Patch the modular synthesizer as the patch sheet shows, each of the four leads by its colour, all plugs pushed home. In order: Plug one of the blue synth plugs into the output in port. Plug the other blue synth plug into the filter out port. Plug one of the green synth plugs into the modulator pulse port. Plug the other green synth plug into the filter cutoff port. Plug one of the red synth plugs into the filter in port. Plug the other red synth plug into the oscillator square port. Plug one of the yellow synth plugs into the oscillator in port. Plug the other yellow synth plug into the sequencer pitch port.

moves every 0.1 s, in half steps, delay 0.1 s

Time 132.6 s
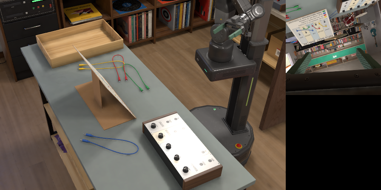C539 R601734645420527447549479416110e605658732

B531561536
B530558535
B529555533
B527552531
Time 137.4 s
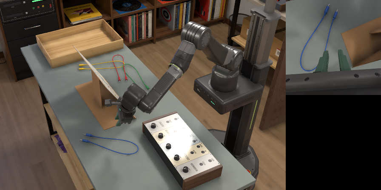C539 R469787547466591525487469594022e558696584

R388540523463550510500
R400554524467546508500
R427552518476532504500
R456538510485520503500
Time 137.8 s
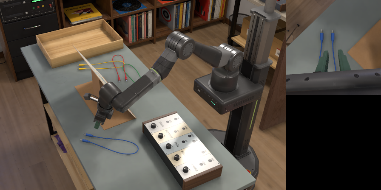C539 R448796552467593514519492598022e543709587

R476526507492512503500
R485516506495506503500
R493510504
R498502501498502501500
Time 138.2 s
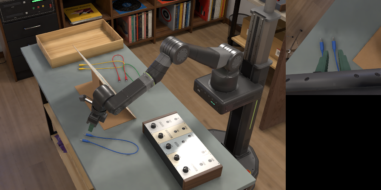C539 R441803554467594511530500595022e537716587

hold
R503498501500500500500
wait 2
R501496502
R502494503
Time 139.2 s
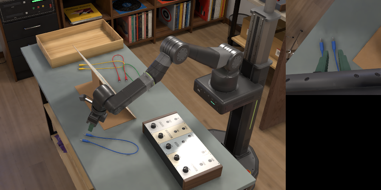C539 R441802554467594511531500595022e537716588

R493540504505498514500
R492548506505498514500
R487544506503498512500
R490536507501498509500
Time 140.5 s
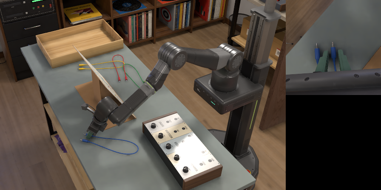C539 R437816555457589513529500596022e535722586

hold
hold
R501494497
R503478493501496502500
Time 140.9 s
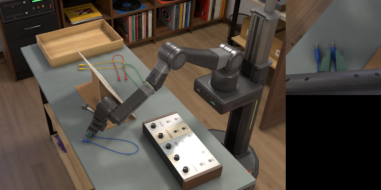C539 R437816555457589513529500596010e535722586

R505456487506488505500
R509434482513480508500
R519422475523470509500
R536412468536458510500
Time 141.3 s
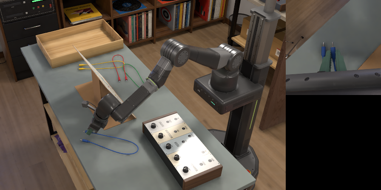C539 R437808553453587514521496598010e538718585

R553414464543450510500
R568426461546446507500
R575440461549446505500
R582452464551448504500
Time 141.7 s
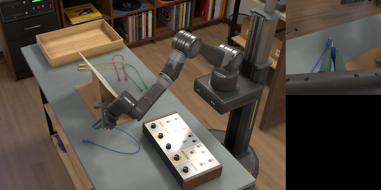C539 R450789543440577520482463591010e549705583

R586460470553448503500
R590466480554448502500
R593470490555450499500
R594476504555452499500
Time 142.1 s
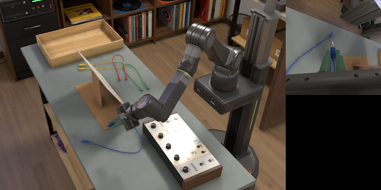C539 R469781537429567523453431555010e562696581

R593482516557452498500
R591488528558452500500
R588492537559454498500
R585498544561456497500
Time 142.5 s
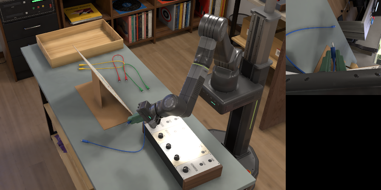C539 R490777541421557523442419501010e575686583

R583500548559456498500
R583500550558456497500
R583502550558454497500
R581502549559454498500
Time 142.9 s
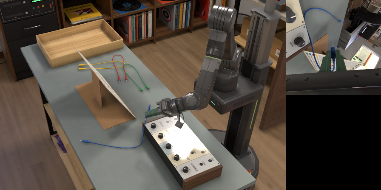C539 R508777551415549518450432447010e584678588

R580504547558454500500
R579508545558454500500
R580516543557454498500
R582526539557454498500
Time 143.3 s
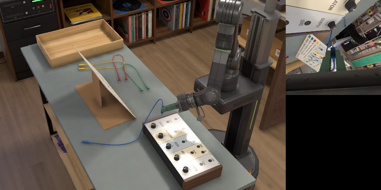C539 R526779560410543507476465409010e591673593

R570534532547460497500
R548534521532474498500
R528530510519486497500
R517524503512492497500
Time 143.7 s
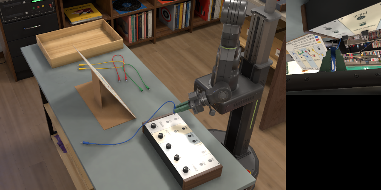C539 R539786566410544497501495400010e596673592

R509516503508496497500
hold
hold
hold
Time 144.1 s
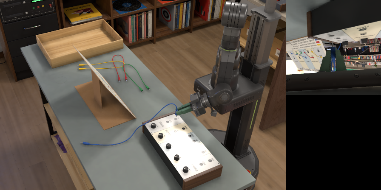C539 R541789566411545497503500400010e596674589

hold
hold
R499500503
hold
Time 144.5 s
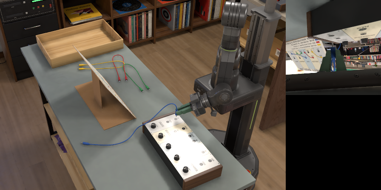C539 R541789566411546497503500400010e596674589

R498500501
hold
R499500503
hold
R501502504
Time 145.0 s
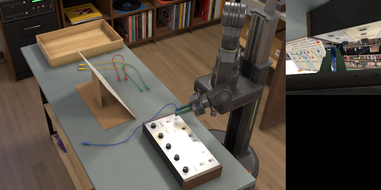C539 R541789566411546497503500400010e596674589

R501506504
R499512503
R499518503
R499518503
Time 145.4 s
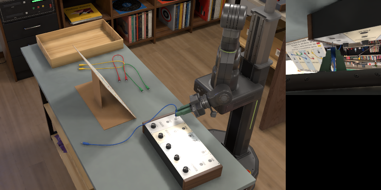C539 R541791566411545497503500400010e595676587

R499516503
R499514503
R499518503
R499520503
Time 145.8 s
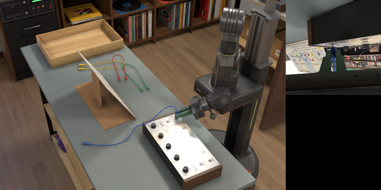C539 R541794566411545497504500400010e593679584

R499522503
R499522503
R499518503
hold
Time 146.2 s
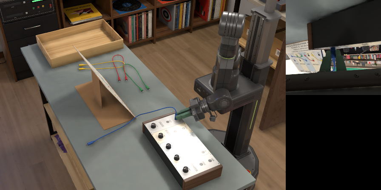C539 R541796566410543497503500400010e592681580

hold
R497510502
R497504502
R497500502
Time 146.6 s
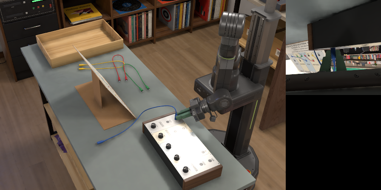C539 R541797566410544497503500400010e592682580

R497496502
hold
R499496503
hold
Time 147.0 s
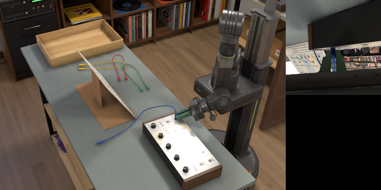C539 R541796566411546497503500400010e593680582

hold
R499506503
R499516503
R499520503
R498524501
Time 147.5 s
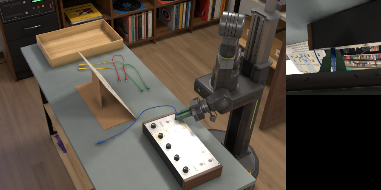C539 R541797566410543497503500400010e592681580

R497516502
R497508502
R497502502
R497500502
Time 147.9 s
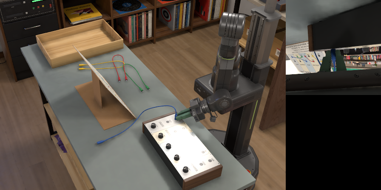C539 R541797566410544497503500400010e592682580

hold
hold
R497500502500500500512
hold
hold
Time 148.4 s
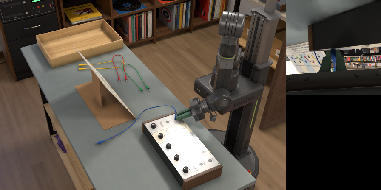C539 R541797566411546497503500400010e592681581

hold
hold
hold
R509494503500498500500
R526486502500494500500
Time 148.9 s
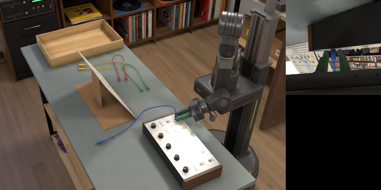C539 R541797566411545497503500400022e592681581

R545474499497490499500
R560462496493486500500
R558440492480494499500
R540414480461510495500
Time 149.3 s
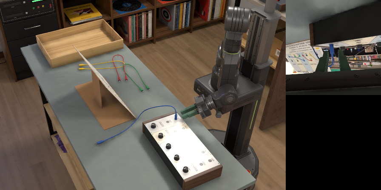C539 R548793566411546491509499400022e600676585

R507402471446528491500
R466410468441542487500
R433428466442550486500
R419444466445554487500
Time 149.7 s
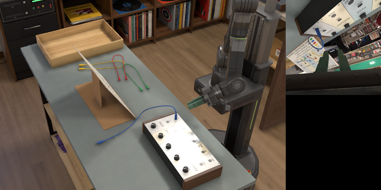C539 R551773560412546489491462408022e608665605

R412462466447556485500
R404478466450556483500
R399496465452556482500
R394508465452556482500
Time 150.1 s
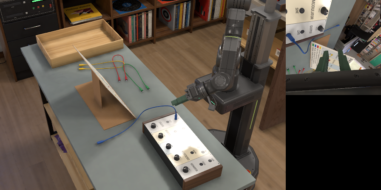C539 R532764552417556505453434441022e602665606

R392518465452554482500
R392524465452554482500
R390530466452554482500
R389536469449552482500
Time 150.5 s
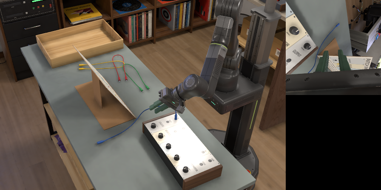C539 R509767544430570514428431493022e590671597

R391544478450550483500
R391552489452550482500
R395562499453550481500
R400570510456550482500
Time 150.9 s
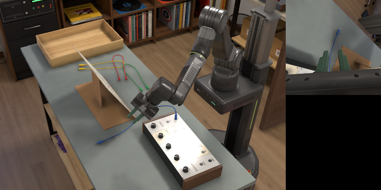C539 R486776538446584509427448545022e573682589

R409578519458550480500
R414582527459548479500
R428570529467540484500
R451550524479526490500
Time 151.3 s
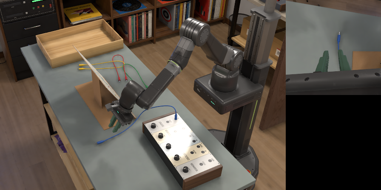C539 R467790540459591500443475578022e555695588

R470532516488516496500
R480520509493510497500
R487512506496506498500
R495504506
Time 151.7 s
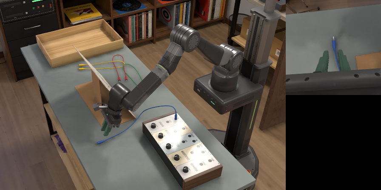C539 R457801544465593493458491590022e547702589

hold
hold
hold
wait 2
R503498501
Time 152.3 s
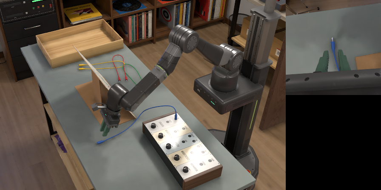C539 R456802545466594493459492591022e546702589

hold
R503498501
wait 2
R497520502500498500500
R491540501
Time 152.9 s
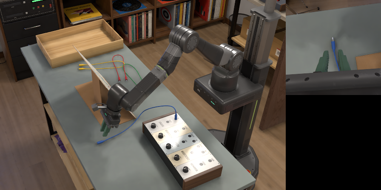C539 R456802544466594493459492591022e546702589

R488550501500498500500
R486544497
R489534498500498500500
R492524498
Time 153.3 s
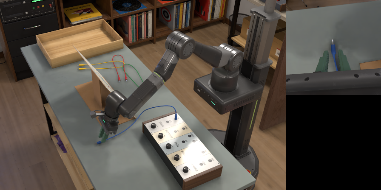C539 R453813544466594492458492590022e543709587

R493516500
R496512501
hold
hold
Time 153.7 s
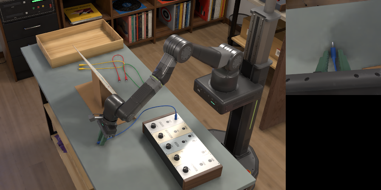C539 R451816544466594492457492590022e541713586

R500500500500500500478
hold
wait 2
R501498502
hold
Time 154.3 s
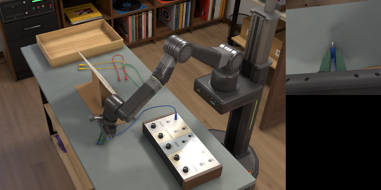C539 R451816544466594492457492590010e541713585

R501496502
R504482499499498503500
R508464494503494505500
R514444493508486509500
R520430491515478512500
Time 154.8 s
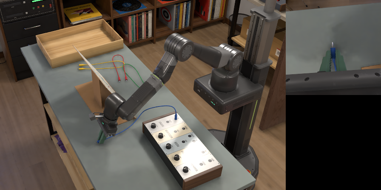C539 R452814543465593492456491590010e542710586

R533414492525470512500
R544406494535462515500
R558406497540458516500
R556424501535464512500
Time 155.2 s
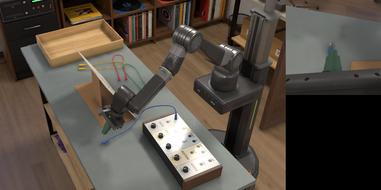C539 R459795541457590500439471574000e552699586

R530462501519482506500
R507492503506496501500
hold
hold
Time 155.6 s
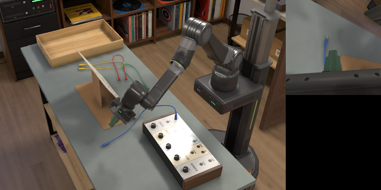C539 R466786541451587507430456557000e559693587

R502500503499500498522
R501512504492504496500
R498530508484510491500
R495550513475518485500
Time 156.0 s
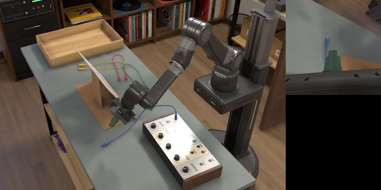C539 R466787541453588505430459559000e558693587

R493562514469522480500
R491568511465524478500
R487570509465526480500
R479568497473522485500
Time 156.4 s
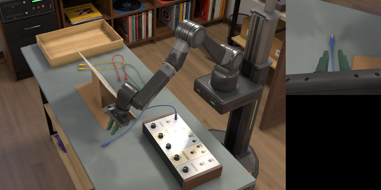C539 R464800543465593492437482575022e552697589

R474564486482514491500
R478548486
R488528493
R495514496
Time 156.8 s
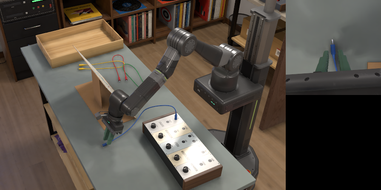C539 R459814541471594483445498584022e544706588

R496510498
hold
hold
hold
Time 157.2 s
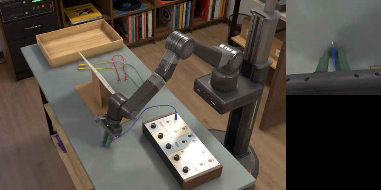C539 R458816540471594482445498583022e543709587

R501500502500500500478
hold
hold
hold
hold
